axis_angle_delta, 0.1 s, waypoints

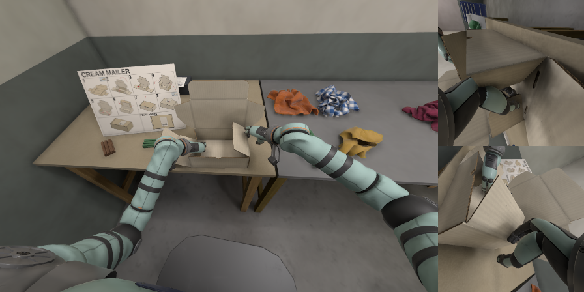R 555 -46 88, 39 6 -92, 47 85 26, 34, tips 13 15 105, 15 60 104, 3 64 106. L 531 187 23, 67 23 -70, -22 97 10, 0, tips 11 -32 104, 19 -43 105, 2 -40 104. Base. Head 10 44. Camera 148 11 554, 59 13 -79, 17 -98 -3

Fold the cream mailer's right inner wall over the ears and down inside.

right position: 0.1 -0.5 1.5; rotation: -0.69 0.58 0.44 1.4; gripper: 3.9; thumb: 0.0 0.0 0.0; index: 1.1 1.3 0.2
left position: 0.2 0.0 -0.8; rotation: 0.51 -0.75 -0.42 0.3; gripper: 0.1; thumb: 0.3 -2.2 -0.9; index: -0.2 1.4 -0.7; middle: 0.2 0.6 -0.3
base: 0.0 0.0 0.0
head: -0.6 0.1
